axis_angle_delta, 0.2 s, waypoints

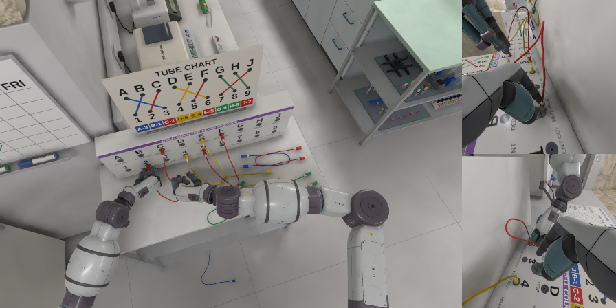R 849 109 1011, 87 5 -50, -2 100 5, 8, tips 21 38 153, 23 78 155, 9 55 92. L 947 248 949, 88 -2 -47, 0 100 -5, 2, tips 22 -42 153, 25 -73 156, 9 -56 79. Base. Camera 427 47 2002, 42 -13 -90, -29 -96 0

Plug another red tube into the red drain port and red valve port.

right position: 0.0 0.1 0.0; rotation: -0.51 0.56 0.65 0.6; gripper: 0.8; thumb: 0.0 0.0 0.0; index: 0.0 0.0 0.0; middle: 0.0 0.0 0.0
left position: -1.4 0.0 -0.7; rotation: 0.01 -1.00 0.01 7.7; gripper: 0.9; thumb: 0.0 0.5 0.0; index: -0.1 -0.6 -0.1; middle: 0.0 0.1 0.6
base: 0.0 0.0 0.0
